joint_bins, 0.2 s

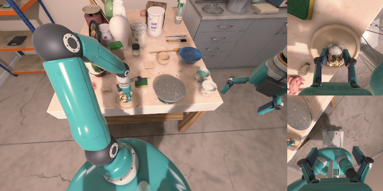R joints -33 25 70 -17 96 33, 448 -61 356, 0 0 -100, 0 -100 0, 96. L joints 30 14 128 -34 33 -25, 339 385 42, 0 0 -100, -39 -92 0, 47. Torso joints 505. Camera 112 46 668, 40 36 -84, 66 -75 0

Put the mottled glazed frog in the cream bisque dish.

128 128 128 128 128 128 255 129 133 129 123 123 132 101 128
